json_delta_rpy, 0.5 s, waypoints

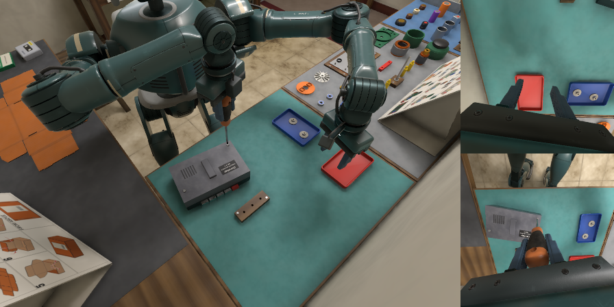R 336 60 216, -2 3 -100, -48 88 3, 32. L 508 286 111, 0 0 -100, -100 -8 0, 55. Base. Camera 756 -77 676, -53 18 -83, 39 92 -5

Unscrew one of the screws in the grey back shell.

{"right": {"position": {"x": -1.7, "y": -3.8, "z": 0.3}, "rotation": {"roll": -4.2, "pitch": -1.6, "yaw": -65.2}, "grip": 0.00}, "left": {"position": {"x": -0.1, "y": -0.2, "z": 0.3}}, "base": {"forward": -0.2, "left": 0.0, "turn_left": 0.0}}
